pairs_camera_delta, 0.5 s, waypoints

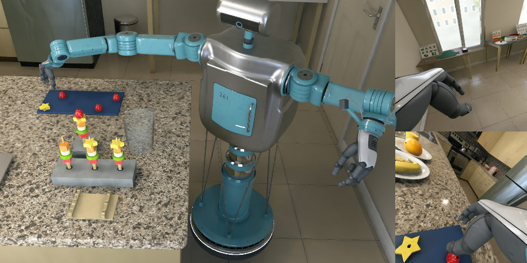R -666 -213 1706, -11 82 56, -70 -46 55, 58, tips 15 10 125, 21 83 125, 4 83 125. L 373 120 1001, -53 70 48, -12 -62 78, 14, tips 15 -27 124, 15 -67 125, 7 -44 74. Base. Camera 991, 4 -78 -62

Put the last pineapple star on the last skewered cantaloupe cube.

R: position x=+0 y=+0 z=+0 grip=+1 thumb thumb_x=+0 thumb_y=+0 thumb_z=+0 index index_x=+0 index_y=+0 index_z=+0 middle middle_x=+0 middle_y=+0 middle_z=+0 | L: position x=+0 y=+0 z=+0 grip=+1 thumb thumb_x=+0 thumb_y=+0 thumb_z=+0 index index_x=+0 index_y=+1 index_z=+0 middle middle_x=+0 middle_y=+0 middle_z=+0 | base forward=+55 left=+34 turn_left=+0.4
